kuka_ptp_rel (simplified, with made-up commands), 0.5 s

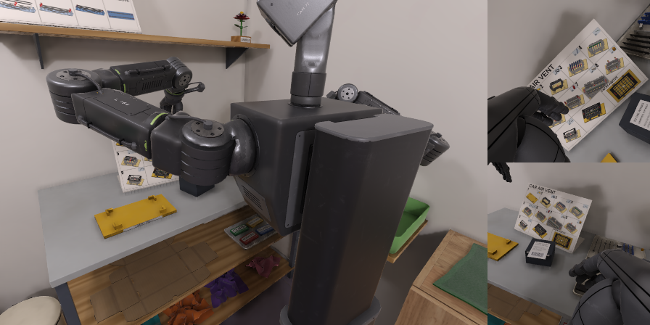R joints -41 67 65 141 105 -72 35, 325 -267 325, -11 51 -85, 98 18 -2, 81, tips 13 -10 103, 18 89 104, 3 90 105, -11 90 102, -24 88 86. L joints 107 42 -91 107 71 -81 67, 548 129 349, 0 0 -100, -100 0 0, 81, tips 13 10 103, 18 -89 104, 3 -90 105, -11 -90 102, -24 -88 86. Torso joints 757. Base. Camera -319 366 578, 78 -48 -40, -50 -86 4

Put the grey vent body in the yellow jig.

R: PTP_REL {A1 0.06, A2 -0.32, A3 0.28, A4 0.26, A5 0.10, A6 -0.26, A7 0.04}
L: PTP_REL {A1 0.12, A2 0.17, A3 0.06, A4 0.41, A5 0.02, A6 -0.14, A7 0.21}
SET_base({forward 90.2, left -37.0, turn_left -16.99})
